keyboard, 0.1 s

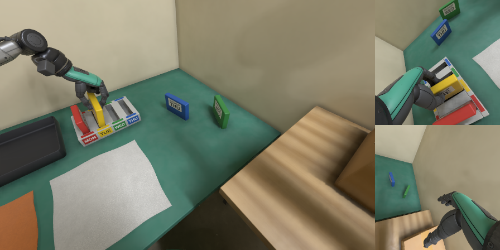R 265 -32 183, 0 100 0, 10 0 100, 96, tips 15 -12 123, 21 106 124, 4 106 125, -13 107 122, -28 104 102. L -329 337 428, -16 98 -12, -79 -20 -58, 16, tips 17 -29 124, 23 -60 125, 6 -60 125, -10 -43 56, -22 -42 51. Base. Head 6 38. Camera 1280, -1 72 69, 100 1 0

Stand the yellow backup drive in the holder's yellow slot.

L> a3 f3 s1 i1 l2 x15
